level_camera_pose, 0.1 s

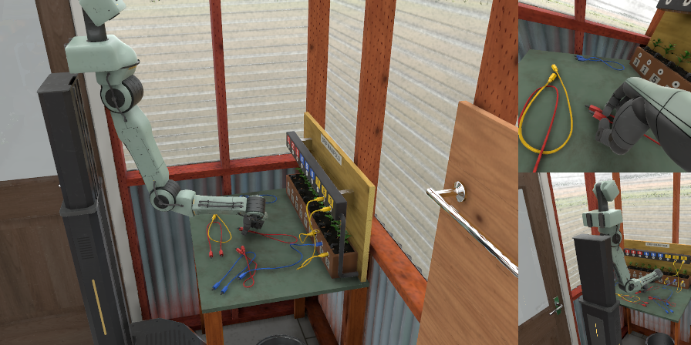R -78 1101 1642, -32 94 13, 38 0 93, 0, tips 22 42 129, 25 67 132, 8 54 76, -14 51 68. Base. Camera 1121, -1 45 89, 100 2 0
R481775660468594513538500593000t500500500i500500500m500500500r500500500 B500500500

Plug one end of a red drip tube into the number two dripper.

R481778660468594513538500593000t503524486i505477484r500501500
